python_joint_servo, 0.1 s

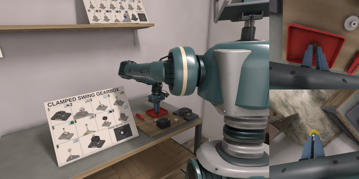R joints 104 30 -120 99 -80 66 -118, 461 -134 133, -1 0 -100, -2 100 0, 5. L joints 85 44 -111 85 -92 65 -104, 501 266 37, 1 0 -100, -56 83 0, 10. Torso joints 487. Base. Camera -549 346 530, 95 6 -30, 5 -100 -6
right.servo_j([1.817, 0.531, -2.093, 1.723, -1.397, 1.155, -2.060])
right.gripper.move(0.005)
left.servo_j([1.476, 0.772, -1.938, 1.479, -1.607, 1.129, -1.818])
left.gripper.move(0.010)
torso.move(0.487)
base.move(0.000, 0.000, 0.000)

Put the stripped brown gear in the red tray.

right.servo_j([1.816, 0.531, -2.093, 1.723, -1.397, 1.155, -2.061])
right.gripper.move(0.000)
left.servo_j([1.464, 0.765, -1.939, 1.466, -1.611, 1.119, -1.822])
left.gripper.move(0.000)
